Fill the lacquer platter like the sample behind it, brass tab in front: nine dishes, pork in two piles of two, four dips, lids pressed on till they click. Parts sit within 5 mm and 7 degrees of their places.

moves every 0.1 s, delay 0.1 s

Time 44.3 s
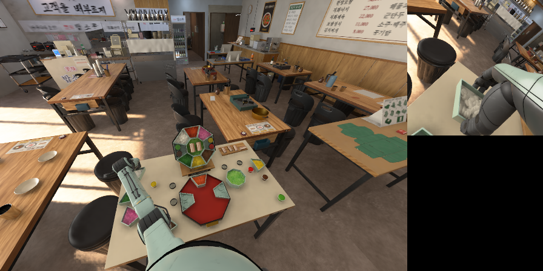C540 R388700383500600501466499594077t519508649i531604650m508603650r487551567e458653290 E501540

R554494491500487500500
R558495490500486500500
R560496490499486500500
R561496490499486500500
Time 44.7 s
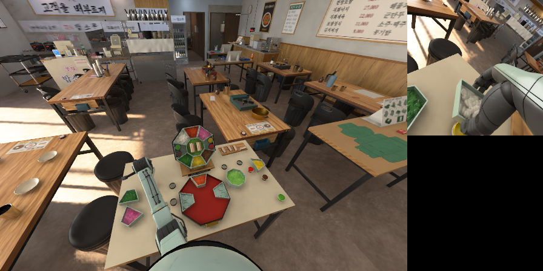C540 R412698379499600501447499585077t519508649i531604650m508603650r487551567e474663283 E501540

R561498490499485499500
R560500490499485499500
R560501490499486500500
R561502490499486500500
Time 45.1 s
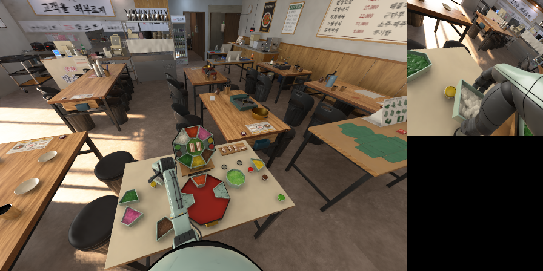C540 R439697374499600501430499571077t519508649i531604650m508603650r487551567e487668278 E501540

R560503491499486499500
R559504491499486499500
R552504492499487499500
R544505493499490499500
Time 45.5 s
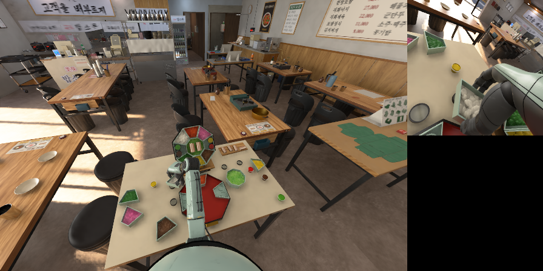C540 R464699370499600501417499555077t519508649i531604650m508603650r487551567e496669276 E501540

R531504495499493500500
R519503497499495500500
R510501499
R505500500499499499500
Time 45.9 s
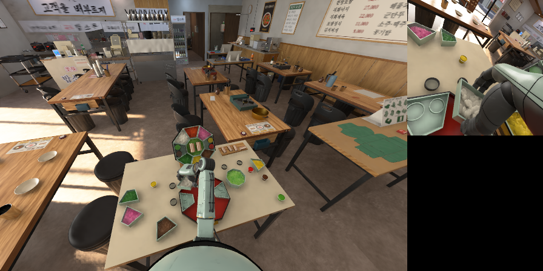C540 R473700369499600501412499548077t519508649i531603650m508603650r487551567e500669276 E501540

hold
hold
hold
hold
hold
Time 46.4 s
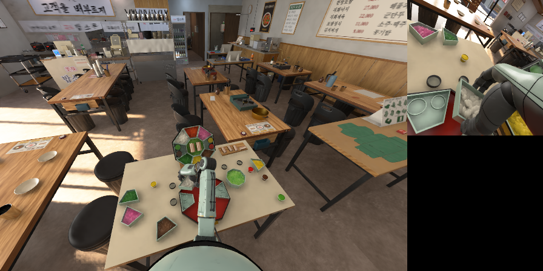C540 R474700369500600500412500548077t519508649i531603650m508603650r487551567e500669277 E501540

R502504498
R504509497500501499500
R503514498
R501517499
R500517500
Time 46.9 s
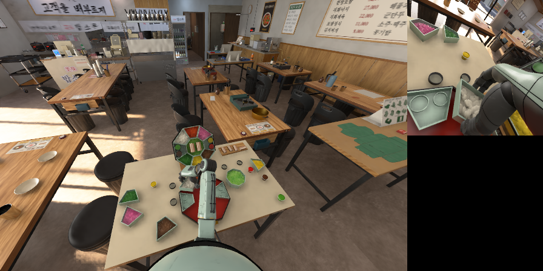C540 R475706368500600500413501549077t519508649i531603650m508603650r487551567e500670275 E501540

R500515500
R500513500
R500510500
R500507500
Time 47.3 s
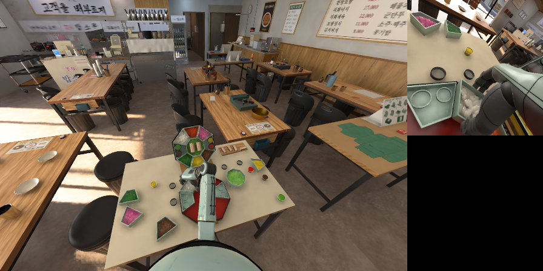C540 R475712368500600500413501549077t519508649i531603650m508603650r487551567e500670273 E501540

R500504500t501512500i499494500m500493499
Rt500504500i500498500m500498500
R500501499t500499500i500501500m500501500
hold
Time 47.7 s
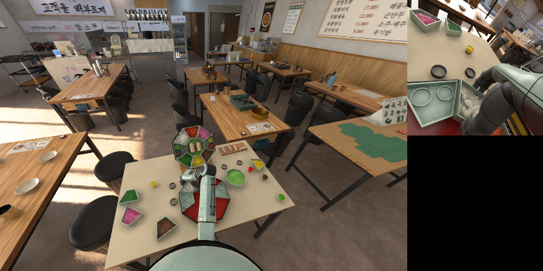C540 R475713368500600500413500549080t519506649i531605650m508605650r487551567e500670273 E501540

Ri500501500m500501500
Rt500499500i500501500m500501500
Rt500497500i500503500m500503500
Rt500493500i500507500m500507500r500499503
Rr500497507
Rt500496500i500504500r500497508
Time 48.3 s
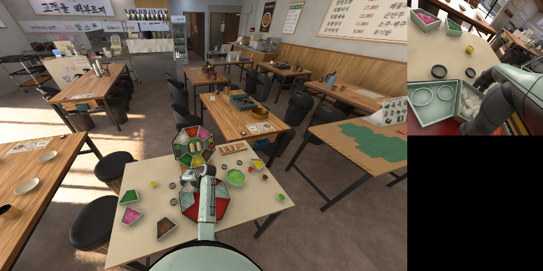C540 R475713368500600500413500549092t519501649i531611650m508611650r487550570e500670273 E501540

Rr500498508
Rr500500505
Rr500500504
hold
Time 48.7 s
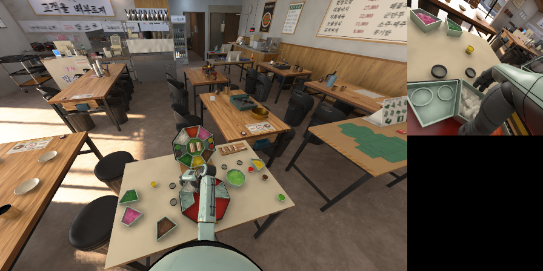C540 R475713368500600500413500549094t519499649i531612650m508612650r487548579e500670273 E501540

hold
R500495500
R500490500
R500484500
R499482499t500498500i500502500m500502500
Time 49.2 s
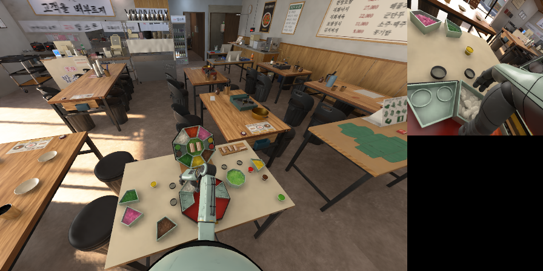C540 R475710368500600500413500549094t519499649i531612650m508612650r487548580e500670274 E501540

R492485493t500495500i500505500m500506500
R483491484500501500500i500505500
R474493475
R467492468500502500500m500501500
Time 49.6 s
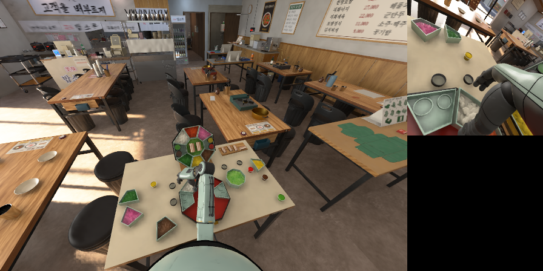C540 R470705363501600500413500550104t519495649i531617650m508617650r487548580e498672268 E501540

R462491462
R459492460500502501500
R458494459499502501500
R458495459499502500500
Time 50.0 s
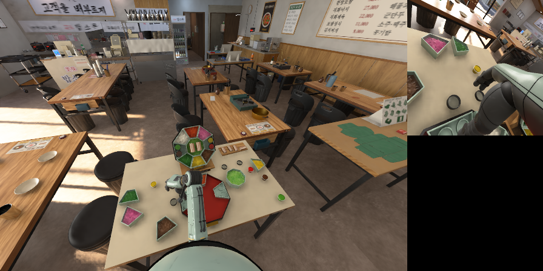C540 R453701347501600501415500552105t519494649i531618650m508618650r487548580e495674254 E501540

R458496459500502501500
R457497458500502501500
R458498459499502501500
R460500461499502501500
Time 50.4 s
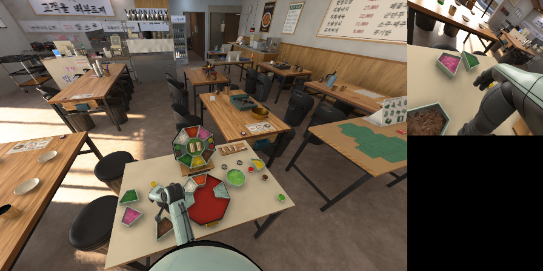C540 R434699328501600501417501555105t519494649i531618650m508618650r487548580e497675244 E501540

R464501465500502501500
R469502470
R477502477499501501500
R485502485
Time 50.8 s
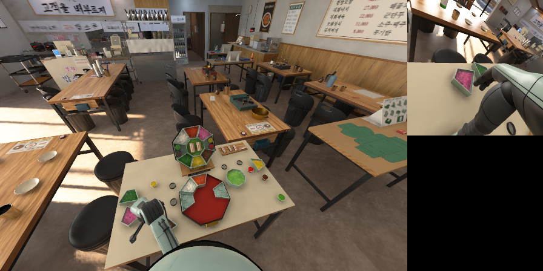C540 R419700314501600501418500558105t519494649i531618650m508618650r487548580e499675240 E501540

R492501493
hold
hold
hold
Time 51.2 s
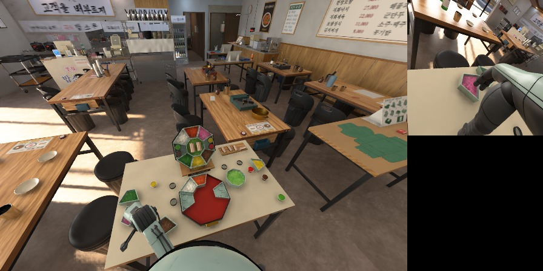C540 R416700311500600500419500558105t519494649i531618650m508618650r487548580e499675240 E501540

B499500497
B495500488
B489500475
B483501462
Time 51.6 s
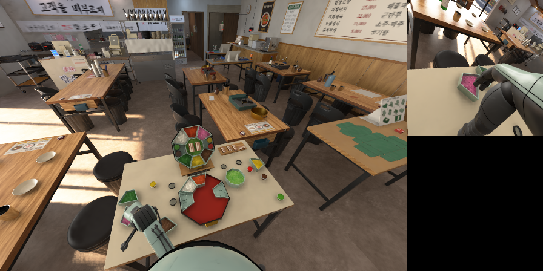C540 R416700310500600500418500558105t519494649i531618650m508618650r487548580e499675239 E501540

B479501452
R501499499 B476501447
B475501445
B476501446
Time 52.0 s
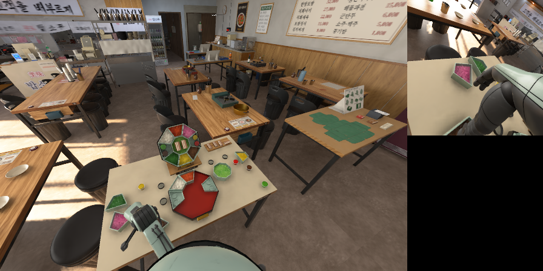C540 R416700311500600500418500558105t519494649i531618650m508618650r487548580e499675239 E501540

B479501452
B483501461
B488501473
B494500487
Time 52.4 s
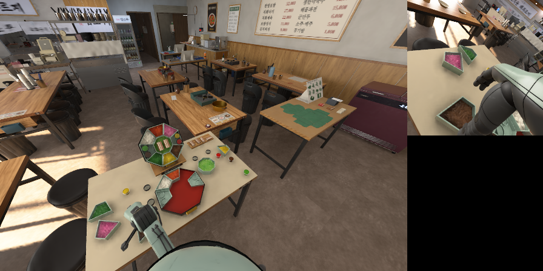C540 R416700311500600500418500558105t519494649i531618650m508618650r487548580e499675240 E501540

R499500501
hold
R499500500
R500500499
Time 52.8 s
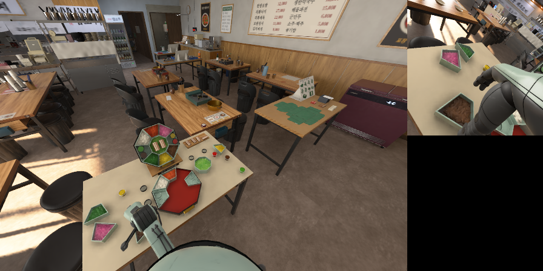C540 R416700311500600500418500558105t519494649i531618650m508618650r487548580e499675240 E501540

hold
hold
hold
E504500
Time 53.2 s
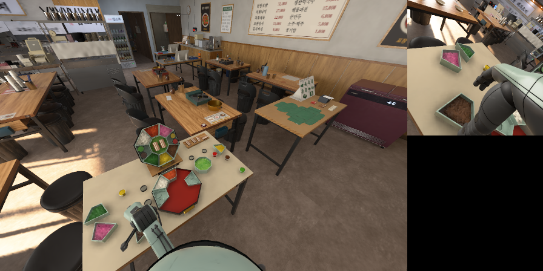C540 R416700311500600500418500558105t519494649i531618650m508618650r487548580e499675240 E501540

E523500
E554500
E587500
E608500
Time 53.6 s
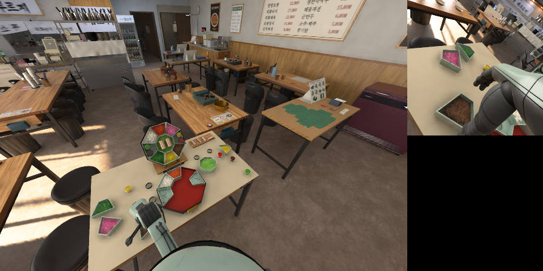C540 R433700324500600500431500572105t519494649i531618650m508618650r487548580e501675240 E512540

E610500
E592500
E559500
hold
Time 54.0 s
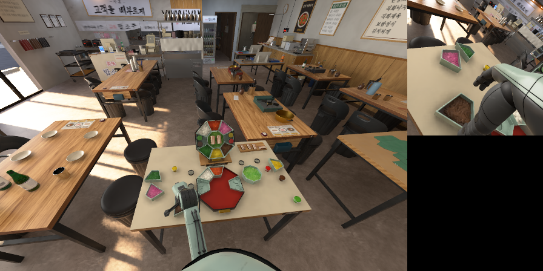C540 R474700342500600500463500593105t519494649i531618650m508618650r487548580e505675238 E534540

hold
hold
hold
hold
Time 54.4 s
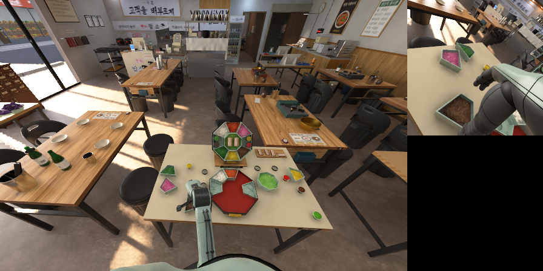C540 R482700343500600500469500595105t519494649i531618650m508618650r487548580e506675237 E538540

hold
R499508500
R498516500
R498519500
R499519500
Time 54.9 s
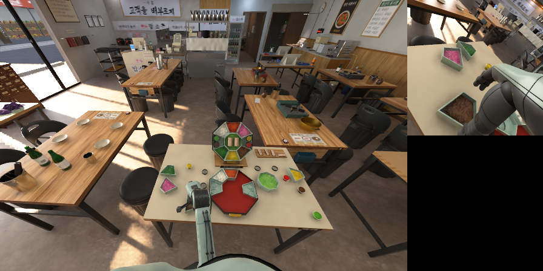C540 R481705343500600500469500595105t519494649i531618650m508618650r487548580e506675236 E538540

R500519500
R501519500t500502500i500499500m500498500
R501515500t500505500i500495500m500495500
R500511500t500508500i500492500m500491500
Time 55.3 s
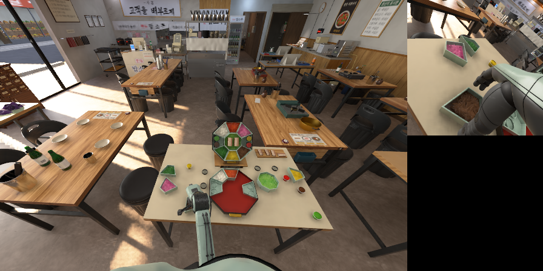C540 R481714343500600500469500595098t519498649i531614650m508615650r487548580e506675233 E538540

R500508500t500510500i500490500m500490500
R500505500t500511500i500490500m500489500
R500502500t500501500i499500500m500499500
Rt500506500i500498500m500497500r500500499
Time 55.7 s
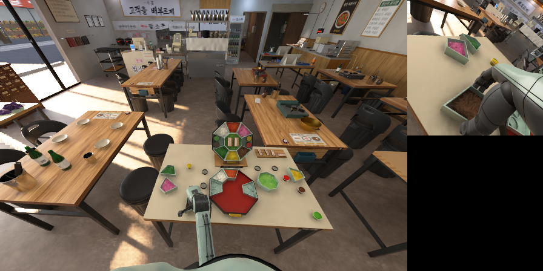C540 R481716343500600500469500595082t519506649i530607650m508606650r487548580e506675233 E538540

Rt501511500i500495500m500495499r500500496
Rt501516500i500492500m500492499
Rr500500496
Rt500515499i499492500m500491499r500500497
Rr500500497
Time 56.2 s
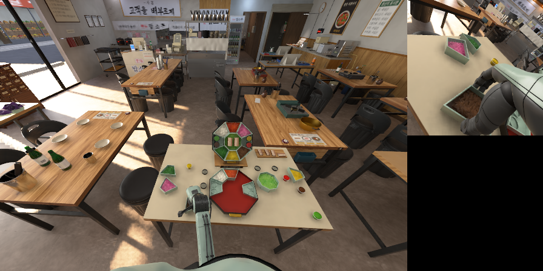C540 R481716343500600500469500595077t520509649i531605650m508605649r487548575e506675233 E538540

Rr500500497
Rr500501497
hold
R500497499r500501497
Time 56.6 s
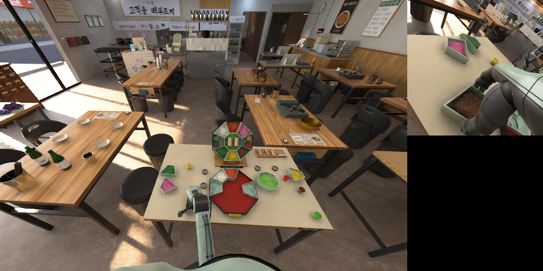C540 R481716343500600500469500595077t519509649i530604650m508604649r487549571e506675233 E538540

R500493499
R500487500
R500481501r500502498
R500475500
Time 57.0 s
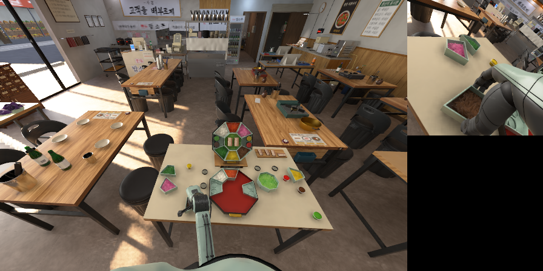C540 R481712343500600500469500595077t519509649i530604650m508604649r487549569e506675233 E538540

R500470500
R506475501500499500500
R517486501500497500500
R530493501499496500500
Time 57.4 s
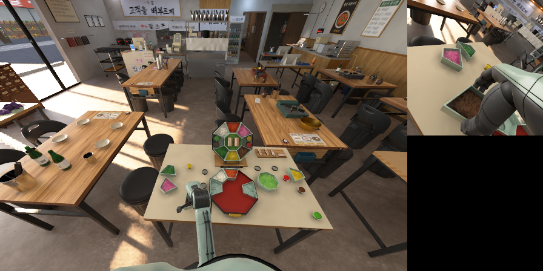C540 R483701343500600500468500595077t519509649i530604650m508604649r487551567e506675236 E538540

R542493502499494500500
R550493503500493500500
R552495503500492500500
R553496503500492499500
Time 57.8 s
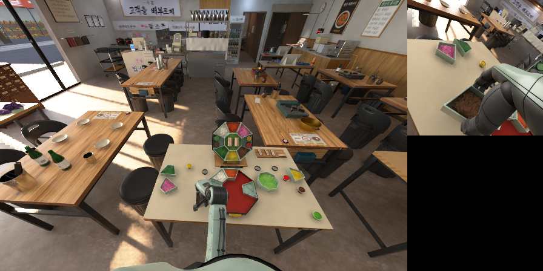C540 R502699344499600500459499591077t519509649i530604650m508604649r487551567e506675241 E538540

R556496503499492499500
R559497503499492499500
R560499503499492499500
R561500503499491499500
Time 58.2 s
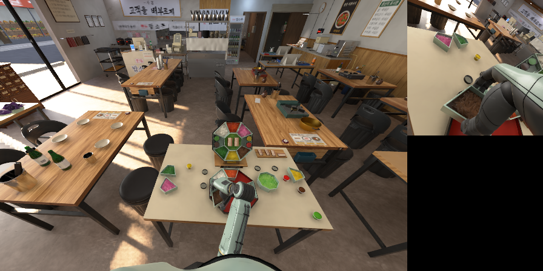C540 R527697345500600500448499585077t519509649i530604650m508604649r487551567e513674253 E538540

R561501503500491499500
R557502503500492499500
R550503502499493499500
R541503502499494499500
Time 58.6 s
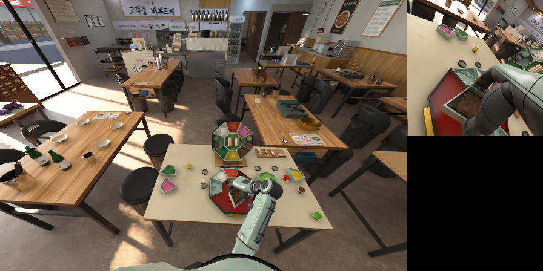C540 R555699346499600500436499577077t519509649i530604650m508604649r487551567e527670264 E538540

R527502501
R516501501500498499500
R508500500
R504499500
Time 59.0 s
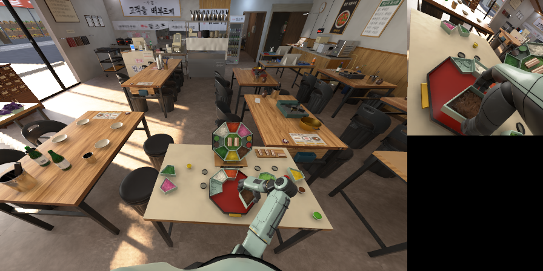C540 R564700347500600500433500574077t519509649i530604650m508604649r487551567e533667267 E538540

hold
R500500500
Rt502515500
hold
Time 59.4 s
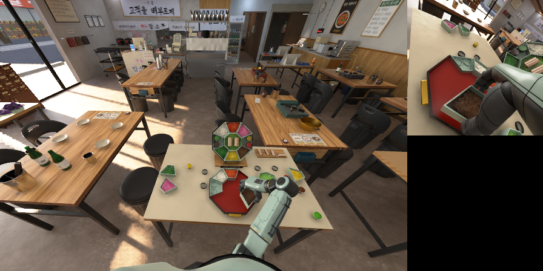C540 R564700347500600500433500574077t520509649i530604650m508604649r487551567e533667267 E538540

hold
hold
R500505500500499500500
R500511500
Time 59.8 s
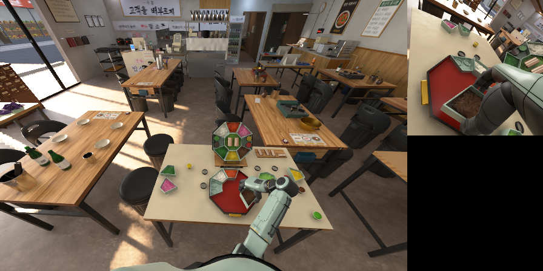C540 R564701347500600500432500574077t520509649i530604650m508604649r487551567e533667267 E538540

R500515500499499500500
R500517500t500515499
R500516500
R500515500
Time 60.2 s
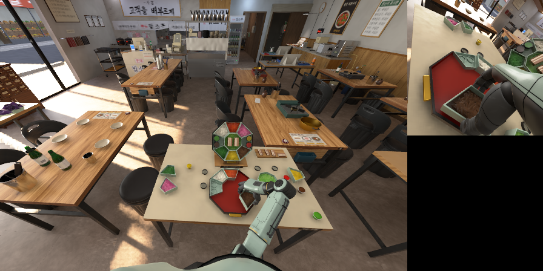C540 R564708347500600499432501573077t520509649i530604650m508604649r487551567e532668267 E538540

R500513500
R500510500
R500507500
R500504500t499512500i500494500m500494500
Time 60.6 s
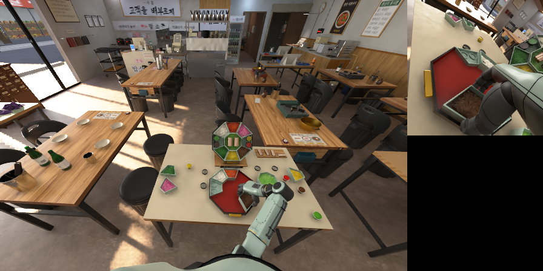C540 R564713347500600499432501573077t520509649i530604650m508604649r487551567e531668266 E538540

R500502500t500504500i500498500m500498500
Rt500499500i500501500m500501500
hold
Rt500499500i500501500m500501500
Ri500501500m500501500
Rt500497500i500503500m500503500
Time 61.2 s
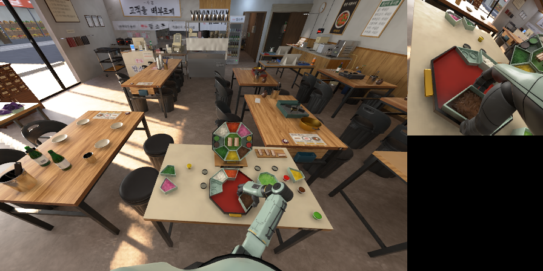C540 R565713347500600499432501573082t520506649i531607650m509607650r487551567e531668266 E538540

Rt500493500i500507500m500506500r500499503
Ri500506500r500497507
Ri500503500r500497509
Rr500498508
Rr500500505
